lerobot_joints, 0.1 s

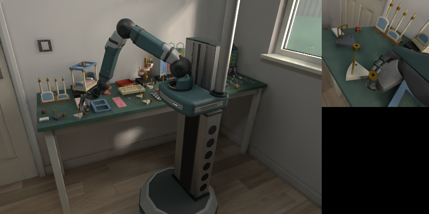R joints 45 53 107 -22 32, 496 -397 820, 33 12 -94, 33 -94 0, 30, tips 15 23 124, 21 67 126, 4 69 126. Torso joints 672. Base. Camera 732 895 1479, -47 -76 -45, -86 52 3
{"j1.pos": 45.4, "j2.pos": 52.9, "j3.pos": 107.1, "j4.pos": -21.6, "j5.pos": 32.2, "grip.pos": 31, "thumb_x.pos": 15.1, "thumb_y.pos": 23.4, "thumb_z.pos": 124.5, "index_x.pos": 20.7, "index_y.pos": 67.3, "index_z.pos": 125.7, "middle_x.pos": 4.4, "middle_y.pos": 68.9, "middle_z.pos": 125.5, "t1.pos": 671.7, "forward.pos": 0.0, "left.pos": 0.0, "turn_left.pos": 0.0}

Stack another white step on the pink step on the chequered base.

{"j1.pos": 45.4, "j2.pos": 52.9, "j3.pos": 107.1, "j4.pos": -21.6, "j5.pos": 32.2, "grip.pos": 22, "thumb_x.pos": 15.1, "thumb_y.pos": 27.9, "thumb_z.pos": 124.5, "index_x.pos": 20.7, "index_y.pos": 61.4, "index_z.pos": 125.7, "middle_x.pos": 4.4, "middle_y.pos": 63.5, "middle_z.pos": 125.5, "t1.pos": 671.8, "forward.pos": 0.0, "left.pos": 0.0, "turn_left.pos": 0.0}
